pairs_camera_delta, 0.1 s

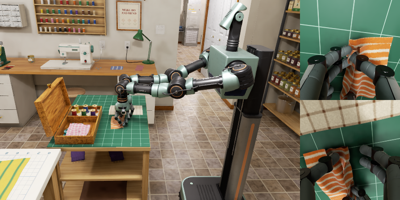R -161 98 1528, -4 92 38, 100 7 -7, 34, tips 0 -27 145, 12 24 147, -12 24 146. L -166 141 1435, -4 91 41, -99 2 -13, 0, tips 0 7 146, 12 -5 148, -12 -4 148. Base. Camera 1582, 3 -92 -40

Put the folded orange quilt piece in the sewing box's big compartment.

R: position x=-1 y=-3 z=-2 rotation rx=+0.0 ry=+0.0 rz=+0.1 grip=+7 thumb thumb_x=+0 thumb_y=-2 thumb_z=+0 index index_x=+0 index_y=+4 index_z=+0 middle middle_x=+0 middle_y=+4 middle_z=+0 | L: position x=+0 y=-1 z=-1 rotation rx=+0.0 ry=+0.0 rz=+0.1 thumb thumb_x=+0 thumb_y=-16 thumb_z=-8 index index_x=+0 index_y=+13 index_z=-6 middle middle_x=+0 middle_y=+14 middle_z=-7
